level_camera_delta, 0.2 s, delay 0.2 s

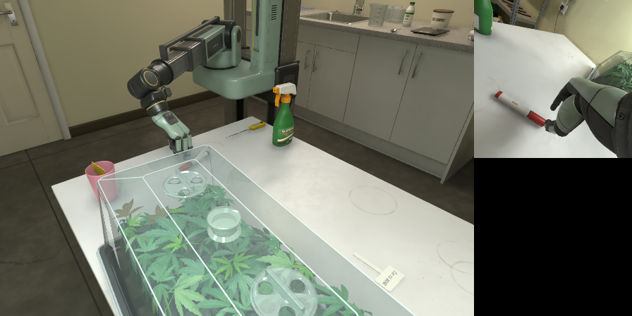R -175 501 826, -1 100 -2, 81 0 -58, 11, tips 15 28 123, 16 66 124, 6 43 73, -10 40 65. Camera 566, 0 53 85, 100 0 0

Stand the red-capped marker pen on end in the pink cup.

R503502502502500499508t500494501i499505501m500501501r500500501
